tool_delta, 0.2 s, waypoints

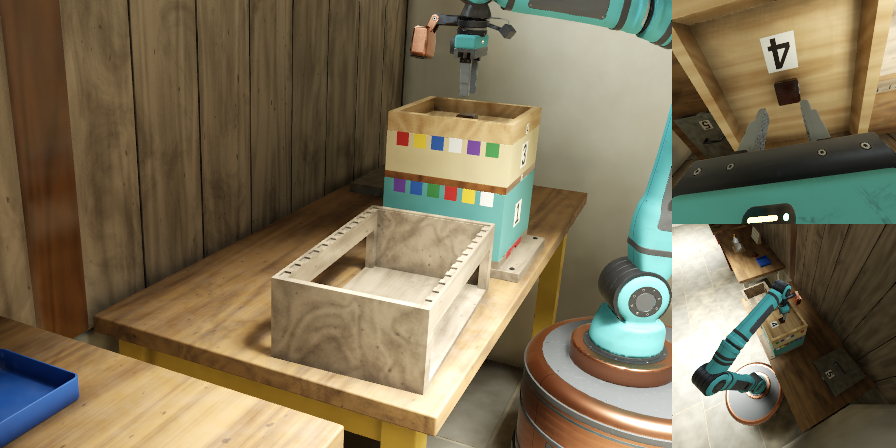R 304 228 1648, 0 100 0, -43 0 -90, 45. Camera 609, 1 32 95, 100 -3 0

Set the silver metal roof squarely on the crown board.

R476459470500500484500
